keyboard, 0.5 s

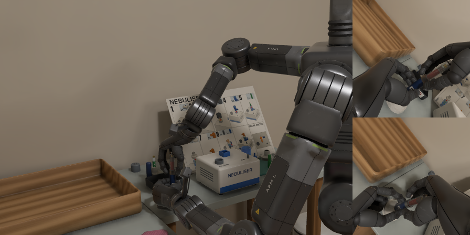R -35 490 1262, 0 100 1, -77 -1 64, 25, tips 16 26 124, 25 66 125, 6 66 125, -10 42 59, -22 41 53. L -39 531 1256, 23 10 97, 97 0 -23, 13, tips 17 -31 124, 22 -59 126, 7 -60 126, -10 -43 56, -22 -42 51. Base. Camera 600, -1 25 97, 100 5 0

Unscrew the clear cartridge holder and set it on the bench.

R> r29 z3 middle 1 1 0 ring 0 -1 5 little 0 -1 5 L> x13 thumb -1 1 1 index -1 -1 0
